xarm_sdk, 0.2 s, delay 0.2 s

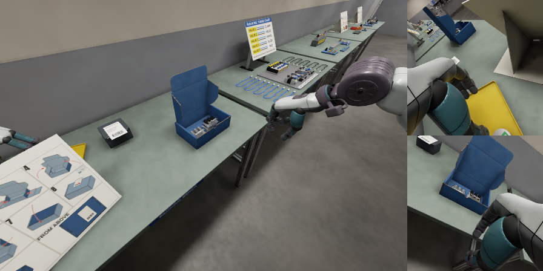R 604 -268 210, -1 0 -100, 80 60 -1, 16, tips 21 33 153, 23 83 155, 9 55 93. L 546 669 137, 2 -1 -100, -42 91 -1, 70, tips 22 -13 153, 30 -103 155, 5 -103 154. Base. Camera 203 0 584, 72 0 -70, 0 -100 0
right.set_servo_cartesian([603.7, -267.8, 210.3, -179.5, -0.2, 127.1])
right.set_gripper_position(112)
right.move_thumb(21.4, 32.8, 153.5)
right.move_index(23.0, 83.1, 154.9)
right.move_middle(8.7, 54.6, 93.1)
left.set_servo_cartesian([545.8, 669.2, 137.2, -179.2, 0.7, -155.3])
left.set_gripper_position(498)
left.move_thumb(21.6, -12.7, 153.1)
left.move_index(30.2, -102.9, 154.5)
left.move_middle(5.4, -102.8, 154.3)
base.move(0.0, 0.0, 0.0)

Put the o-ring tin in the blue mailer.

right.set_servo_cartesian([603.8, -267.8, 210.2, -179.5, -0.2, 127.1])
right.set_gripper_position(111)
right.move_thumb(21.5, 32.9, 153.5)
right.move_index(22.8, 82.9, 155.2)
right.move_middle(8.7, 54.4, 92.5)
left.set_servo_cartesian([527.1, 705.6, 128.3, -179.8, 0.5, -158.8])
left.move_thumb(21.7, -12.4, 153.1)
left.move_index(30.2, -103.1, 154.5)
left.move_middle(5.5, -103.0, 154.4)
base.move(0.1, -0.1, 0.0)
